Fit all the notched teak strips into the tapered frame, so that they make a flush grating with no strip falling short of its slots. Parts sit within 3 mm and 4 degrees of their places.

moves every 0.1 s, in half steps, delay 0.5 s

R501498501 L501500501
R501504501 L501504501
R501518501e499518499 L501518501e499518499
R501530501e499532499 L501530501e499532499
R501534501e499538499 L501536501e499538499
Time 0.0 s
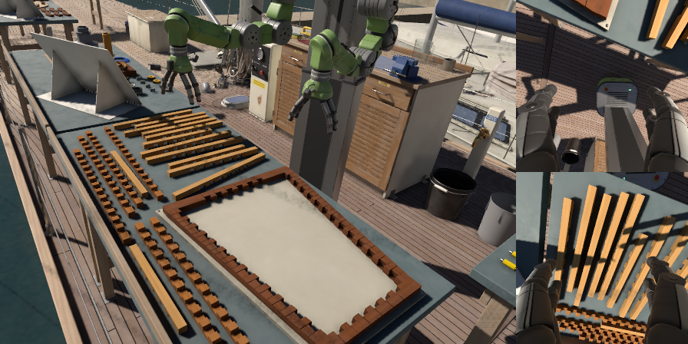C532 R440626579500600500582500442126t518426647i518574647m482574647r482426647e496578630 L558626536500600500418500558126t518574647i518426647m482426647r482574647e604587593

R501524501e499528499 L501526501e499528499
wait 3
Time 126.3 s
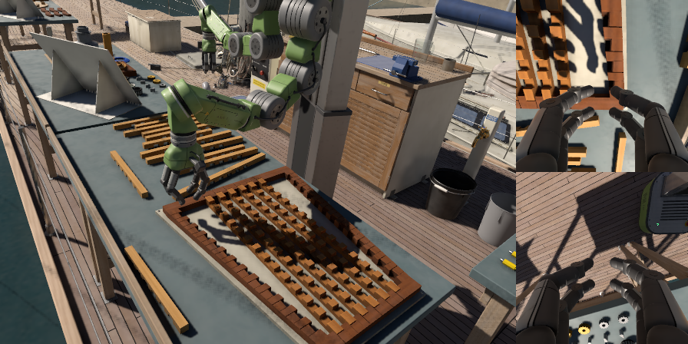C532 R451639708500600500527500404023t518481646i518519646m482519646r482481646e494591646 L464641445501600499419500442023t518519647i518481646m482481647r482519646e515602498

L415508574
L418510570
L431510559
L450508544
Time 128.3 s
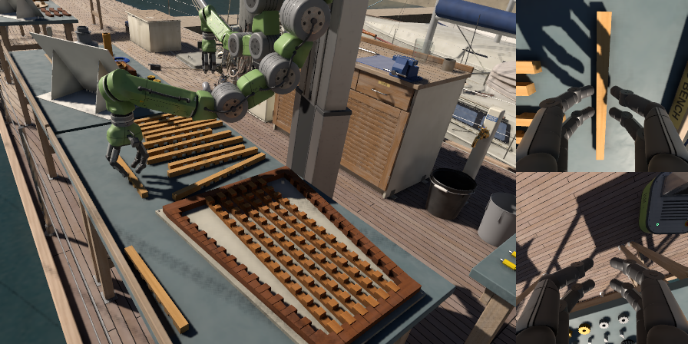C532 R451639708500600500527500404023t518481646i518519646m482519646r482481646e494591646 L416652486500600500419501441023t518519647i518481646m482481647r482519646e489602508

Lt500489495i500515493m500516493r500485493
L502498499t500480490i500529485m500530484r500471485
L502488499t500473484i500538476m500539475r500462476
L502474499t500474485i500537477m500537476r500463477
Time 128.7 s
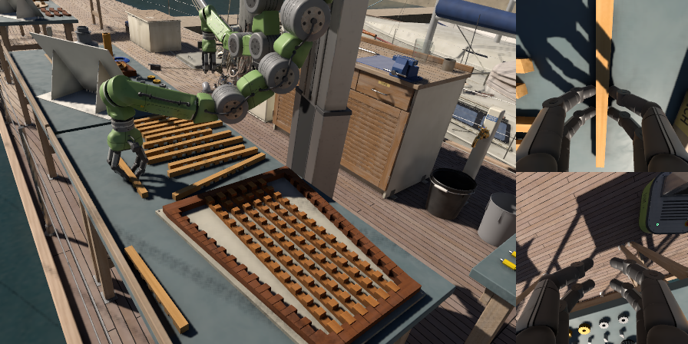C532 R451639708500600500527500404023t518481646i518519646m482519646r482481646e494591646 L416655487500600500419500441016t518516647i518484647m482484647r482516647e489604509

L502462499m500537477r500464478
L501454498t500475486
L502460499
L502470499
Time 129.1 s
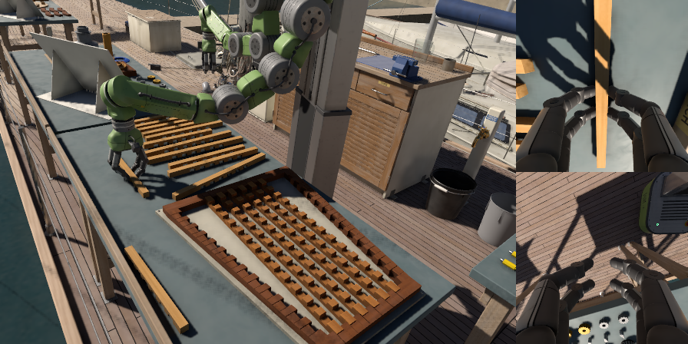C532 R451639708500600500527500404023t518481646i518519646m482519646r482481646e494591646 L416655487500600500419500441012t518513646i518485646m482486646r482514646e489604509

L502484499
hold
hold
L523496484500494500500
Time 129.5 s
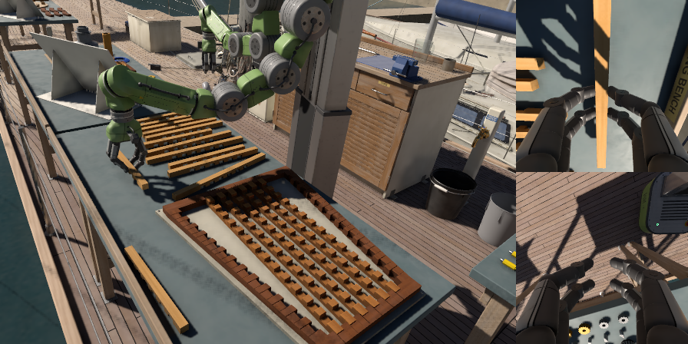C532 R451639708500600500527500404023t518481646i518519646m482519646r482481646e494591646 L416647487500600500419500441011t519513646i518485646m482486646r482514646e489602509

L547494466499486502500
L573492448498478501500
L586490437498472501500
L594490431498470501500
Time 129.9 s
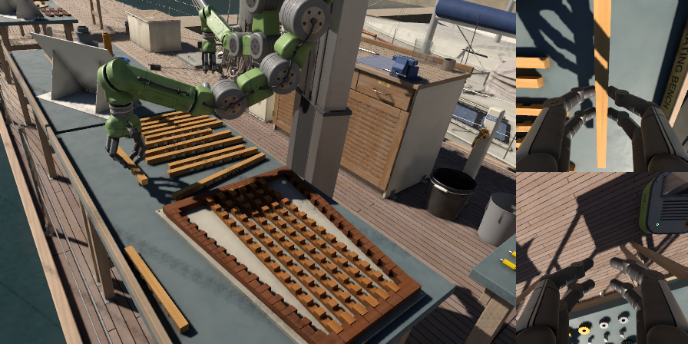C532 R451639708500600500527500404023t518481646i518519646m482519646r482481646e494591646 L416644487500600500419500441011t519513646i518485646m482486646r482514646e488600508

L594490431498470499500
Re500502500 L594492431498470499500e558496494
L594496431498470499500
L596496432498470499500
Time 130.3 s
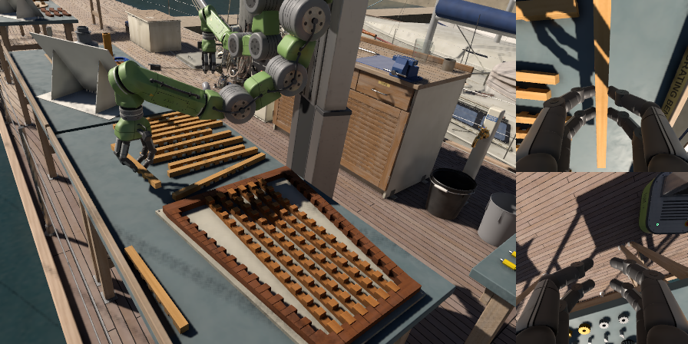C532 R451639708500600500527500404023t518481646i518519646m482519646r482481646e494591646 L427643479499600499427499432011t519513646i518485646m482486646r482514646e495603507

L596498434498470499500
L596498434496468499500
L598500434496468499500
L598498434496470499500
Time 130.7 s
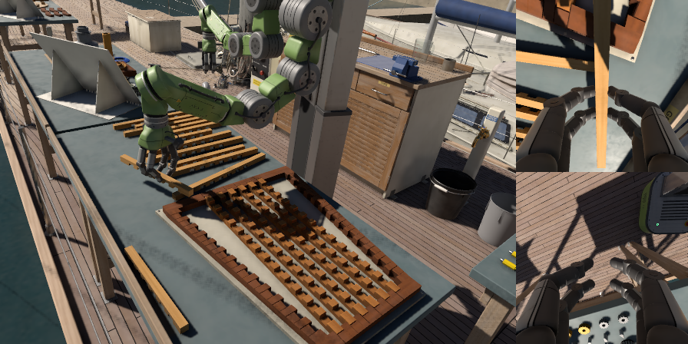C532 R451638708500600500527500404023t518481646i518519646m482519646r482481646e494592646 L446641465498600497443497418011t519513646i518486646m482486646r482514646e507605505

L597498436496470499500
L597500438496470499500
L597500438496470499500
L598502439496470499500
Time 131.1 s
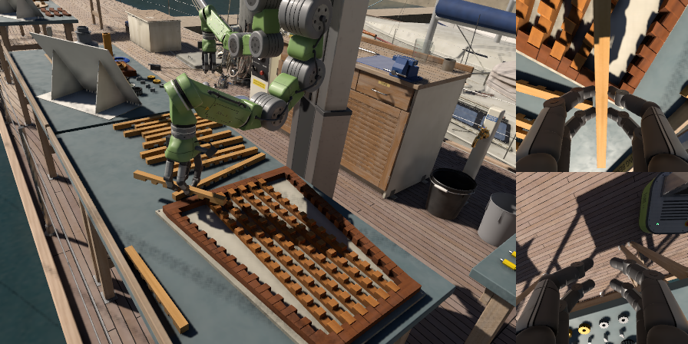C532 R451639708500600500527500404023t518481646i518519646m482519646r482481646e494592646 L466641451498600495463495407011t519513646i518486646m482486646r482514646e517606504

L598502439496470499500
L600502439497470497500
L600500441497470497500
L601502443496470499500
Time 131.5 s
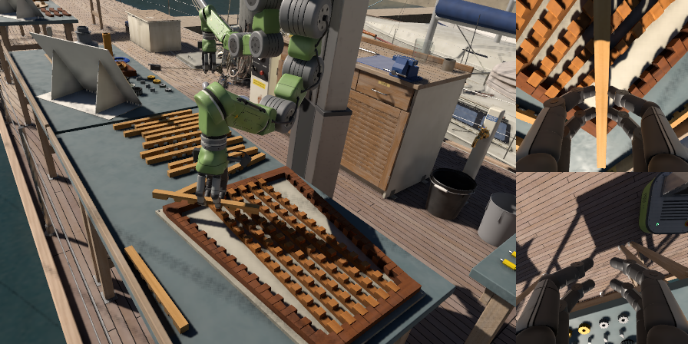C532 R451639708500600500527500404023t518481646i518519646m482519646r482481646e494592646 L486641437499600493484493402011t519513646i518486646m482486646r482514646e524607502

L601502443496470499500
L601504443497470497500
L599504443497470497500
L601506443497470497500
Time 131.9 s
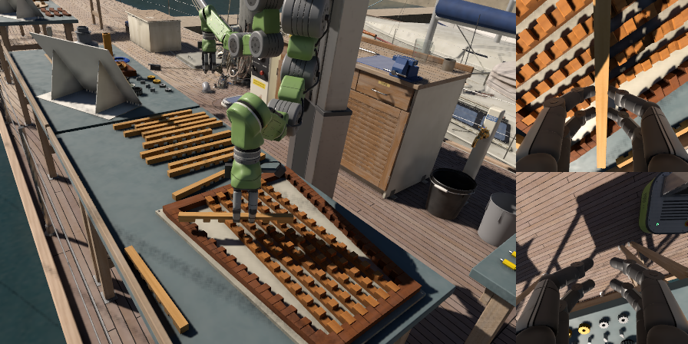C532 R451639708500600500527500404023t518481646i518519646m482519646r482481646e494592646 L507642425502600491506491401011t519513646i518486646m482486646r482514646e529607498

L601508445496470499500
L601510445496470499500
L596510448497472497500
L581508456497476497500
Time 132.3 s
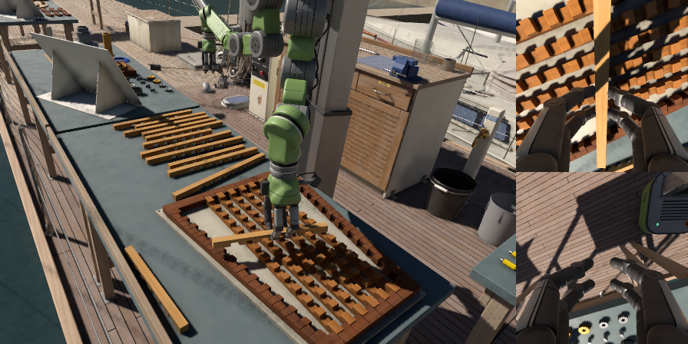C532 R451639708500600500527500404023t518481646i518519646m482519646r482481646e494592646 L528643413505599490527489404011t519513646i518486646m482486646r482514646e534607491

L559504469497482497500
L532502484498490499500
hold
hold
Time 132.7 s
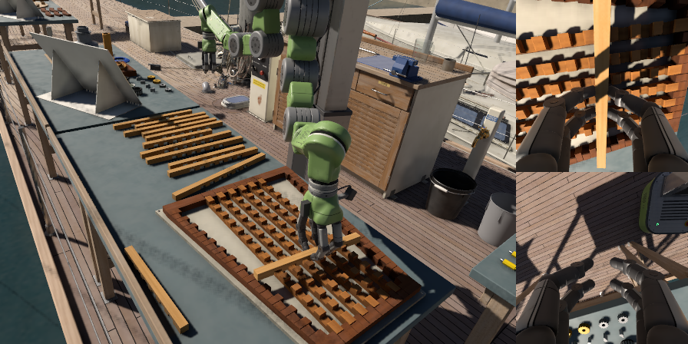C532 R451639708500600500527500404023t518481646i518519646m482519646r482481646e494592646 L549645401507599490547488413011t519513646i518486646m482486646r482514646e540605482

L499498502
hold
hold
hold
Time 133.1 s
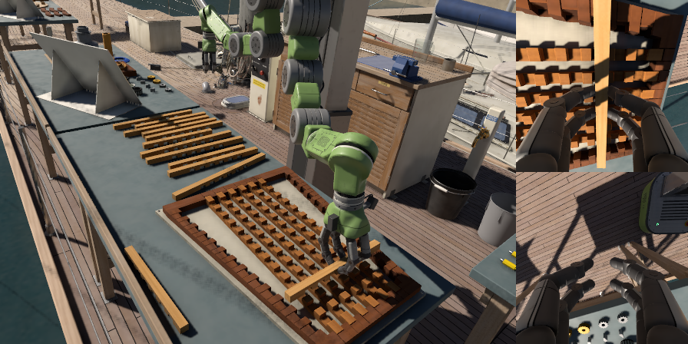C532 R452638708500600500527500404023t518481646i518519646m482519646r482481646e494592646 L559646395509599490556487418011t519513646i518486646m482486646r482514646e545603476

L499498502
hold
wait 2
L499502502
L499506502
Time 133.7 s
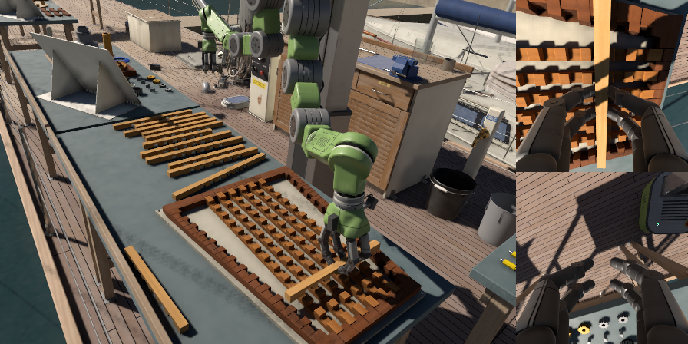C532 R451639708500600500527500404023t518481646i518519646m482519646r482481646e494592646 L559646395509599490556486418011t519513646i518486646m482486646r482514646e545603476

L502510501
L502510501
L500510500
L496506499
L495502496498500501500
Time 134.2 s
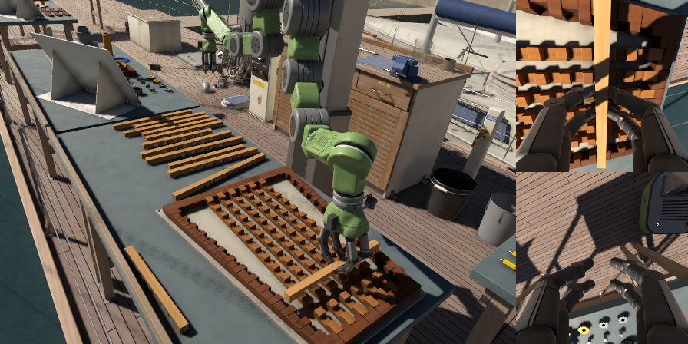C532 R451639708500600500527500404023t518481646i518519646m482519646r482481646e494592646 L559646395509599490556486418011t519513646i518486646m482486646r482514646e544603476

L496502499497500503500
L498504501
L499506504501500502500
L498506506503500503500
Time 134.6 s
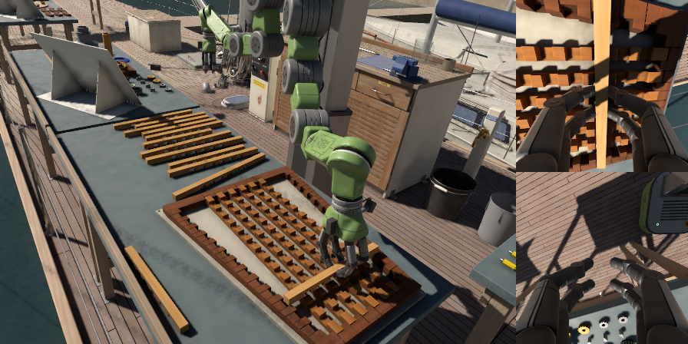C532 R451639708500600500527500404023t518481646i518519646m482519646r482481646e494592646 L559649395509599490556486418011t519513646i518486646m482486646r482514646e544604476

L501506502509500507500
L504508499514500510500
L504510499512500510500
L502510499509500507500
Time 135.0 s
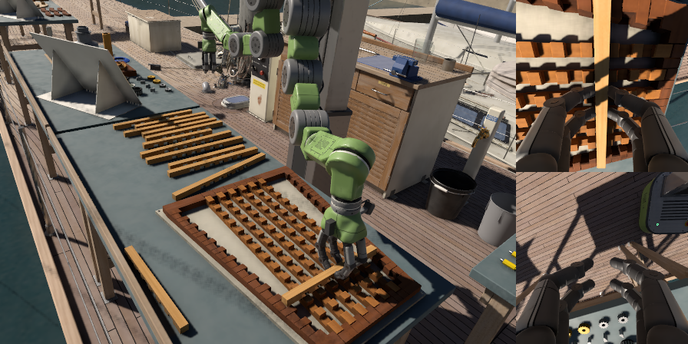C532 R451639708500600500527500404023t518481646i518519646m482519646r482481646e494592646 L558649395508599489556486419011t519513646i518486646m482486646r482514646e544604476

L502510499507500504500
L502504501505500504500
hold
hold
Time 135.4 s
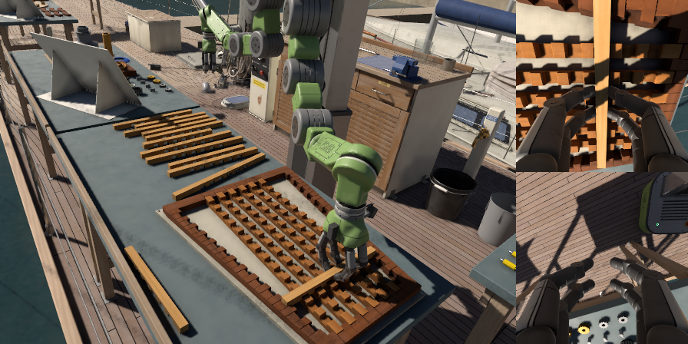C532 R451639708500600500527500404023t518481646i518519646m482519646r482481646e494592646 L558651395503600496557495418011t519513646i518486646m482486646r482514646e546602474

hold
L502500501t500486494i500522490m500522490r500478490
L502502501t500499499i500502499m500502499r500498499
Lt500501500i500499500m500499500r500501500
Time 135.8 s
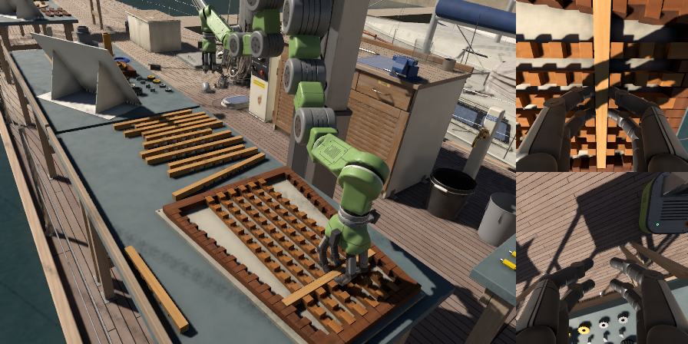C532 R451639708500600500527500404023t518481646i518519646m482519646r482481646e494592646 L558653395500600500557500418011t519513646i518486646m482486646r482514646e547600470

L499494502t500501500i500499500m500499500r500501500
L497474503t500501500i500499500m500499500r500501500
L492454508t500502500i500499500m500499500r500502500
L462456525
L431470547t500502500i500499500m500498500
L412482560t500502500i500499500m500498500r500501500
